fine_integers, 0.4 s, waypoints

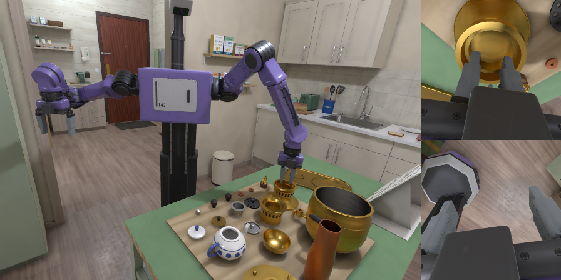R 319 -430 285, 0 0 -100, 0 -100 0, 94. L 328 504 116, 0 0 -100, -29 -96 0, 28. Base. Camera 1156 121 578, -94 5 -34, 3 100 6
31941,-43022,28451,-31410,2,-7,9400,32757,50376,11573,-31027,4656,-30,2775,0,0,0

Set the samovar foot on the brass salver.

31973,-42992,28458,-31414,2,-1,9400,32777,50343,7537,-31017,4658,-37,2775,0,1,2
